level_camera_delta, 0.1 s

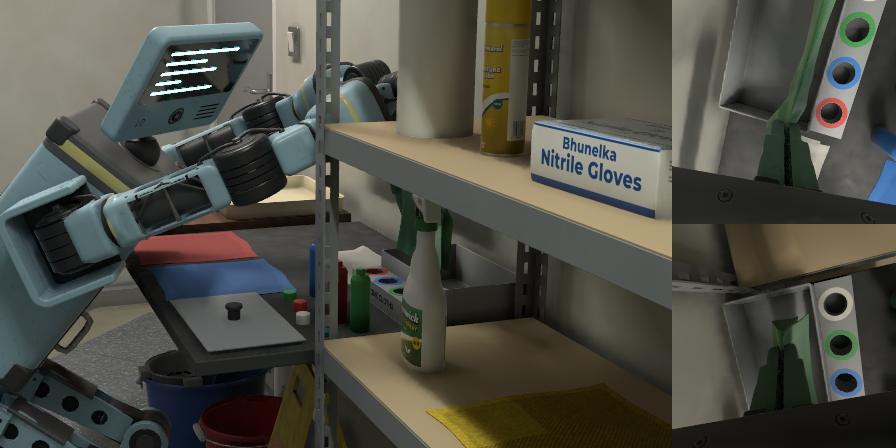R 180 372 1786, 31 94 -12, -90 25 -36, 3. L 122 374 1969, 29 95 -12, -90 23 -36, 3. Base. Camera 576, 0 22 98, 100 -1 0

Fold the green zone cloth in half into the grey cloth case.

R514502484497496499497 L508502482496497500497 B500500500
